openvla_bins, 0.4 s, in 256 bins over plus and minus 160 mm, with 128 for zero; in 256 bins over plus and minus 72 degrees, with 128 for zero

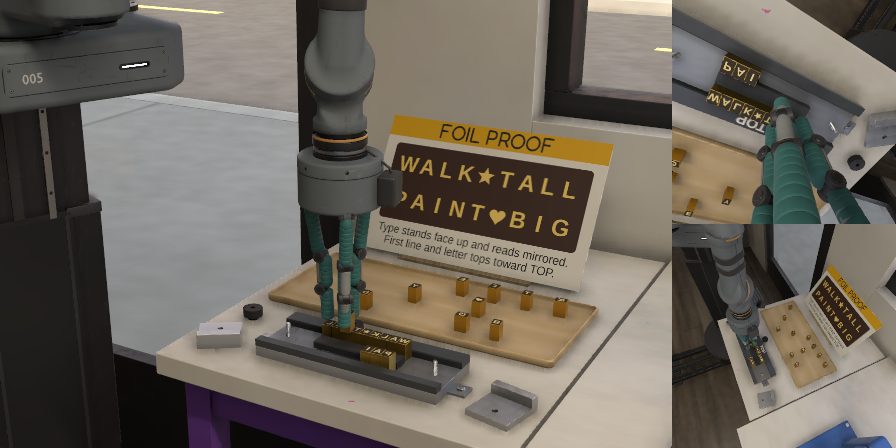R 7 105 1247, 1 94 34, -77 23 -60, 20. Camera 587, -1 -94 -34

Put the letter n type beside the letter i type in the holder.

134 145 115 128 142 133 31
